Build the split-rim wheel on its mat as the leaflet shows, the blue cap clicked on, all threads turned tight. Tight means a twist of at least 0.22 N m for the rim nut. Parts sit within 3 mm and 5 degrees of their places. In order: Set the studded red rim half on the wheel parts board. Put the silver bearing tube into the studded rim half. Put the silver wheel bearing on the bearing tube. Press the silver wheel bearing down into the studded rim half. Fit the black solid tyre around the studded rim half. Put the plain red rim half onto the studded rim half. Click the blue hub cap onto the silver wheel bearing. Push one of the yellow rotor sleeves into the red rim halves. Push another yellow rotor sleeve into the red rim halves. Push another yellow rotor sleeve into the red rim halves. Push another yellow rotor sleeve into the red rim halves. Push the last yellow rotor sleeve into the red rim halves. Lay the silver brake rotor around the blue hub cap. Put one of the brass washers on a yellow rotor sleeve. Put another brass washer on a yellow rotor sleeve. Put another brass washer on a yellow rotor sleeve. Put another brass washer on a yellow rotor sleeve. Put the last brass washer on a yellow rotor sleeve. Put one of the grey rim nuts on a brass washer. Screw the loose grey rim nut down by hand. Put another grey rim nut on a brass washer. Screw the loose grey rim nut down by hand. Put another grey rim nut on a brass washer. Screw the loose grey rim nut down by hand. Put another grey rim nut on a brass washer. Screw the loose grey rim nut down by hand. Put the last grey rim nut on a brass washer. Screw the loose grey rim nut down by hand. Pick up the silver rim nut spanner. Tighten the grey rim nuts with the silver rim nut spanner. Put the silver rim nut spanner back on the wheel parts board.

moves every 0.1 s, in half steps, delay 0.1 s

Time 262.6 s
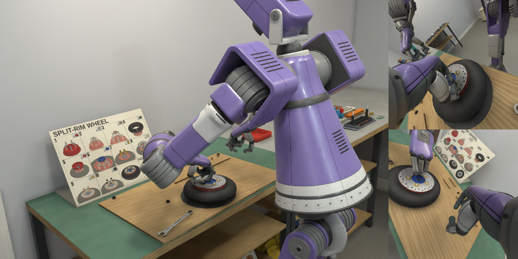C518 R539651616500600500404500527012t518527606i517566608m506543574r490540566e632578629 L501664580510599510405513471001t518466607i518442609m506457574r490460566e473611499

L503502500507572507500t500498497i501504497m500500499r500500499
L501502499509594510500t500493495i501507495m500500497r500500497
L500500500511606512500t501491495i502509495
L501500499509602510500m500500497r500500497e508470585
L500500497505564506500t500492496m500500497r500500497
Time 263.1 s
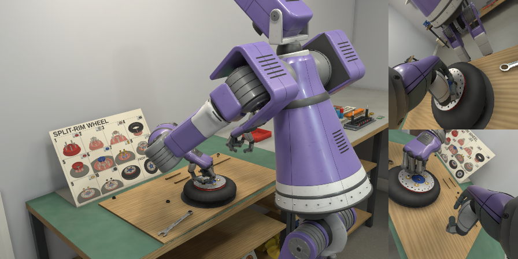C518 R540651616500600500404500527012t518527606i517566608m506543574r490540566e632578629 L502665580510599510413504550001t519466605i519442608m506456571r490460563e475606519

L499500499m500500497
Lm500500497r500500497
hold
Lt500494497i501507496m500500498
Lt500498499i500502499m500500501r500500501
L497500500501500501500t500501500i500499500
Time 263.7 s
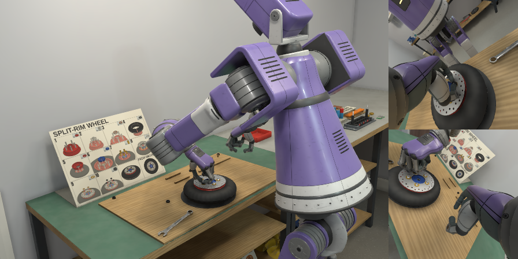C518 R540651616500600500404500527012t518527606i517566608m506543574r490540566e632578629 L502664580510599510419503559001t518466606i519442608m506456567r490460559e475605522

Lt500502500
L500500500500500500500t500503500i500498500
Lt500503500i500497500
Lt500503500i500496500
Li499496500m500500503r500500503
